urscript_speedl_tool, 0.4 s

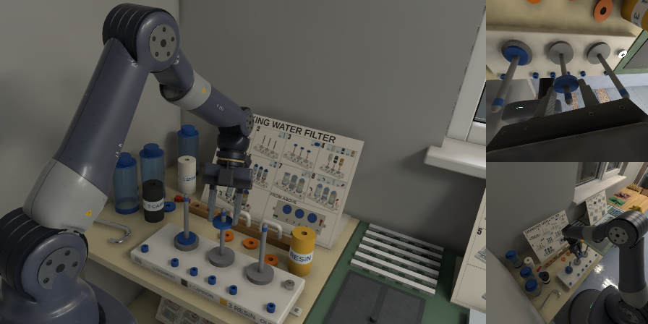R -15 537 767, -8 88 -47, 99 0 -17, 46. Base. Camera 686, 3 45 89, 100 -6 0

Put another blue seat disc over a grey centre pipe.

speedl(in_tool([0.079, 0.001, 0.146, 0.00, 0.00, 0.00]), a=5)
rq_move(172)
set_base([0.000, 0.000, 0.000])
